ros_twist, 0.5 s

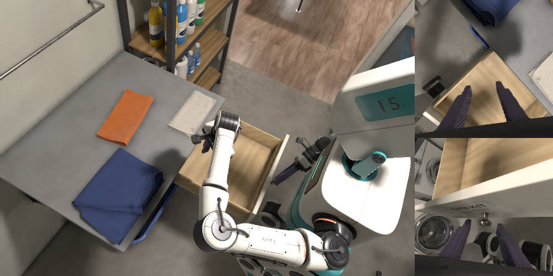R 204 -120 64, 34 66 -66, 2 -71 -70, 55. L 474 99 313, 12 -6 -99, 86 -50 14, 52. Base. Camera 303 584 1201, 21 -52 -83, -84 -53 12

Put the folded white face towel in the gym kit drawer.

right_twist: {linear: {x: -0.037, y: -0.116, z: 0.007}, angular: {x: -0.11, y: 0.52, z: -0.12}}
right_gripper: {position: 0.055}
left_twist: {linear: {x: 0.000, y: 0.000, z: 0.000}, angular: {x: 0.00, y: 0.00, z: 0.00}}
left_gripper: {position: 0.052}
cmd_vel: {linear: {x: 0.000, y: 0.000}, angular: {z: 0.000}}
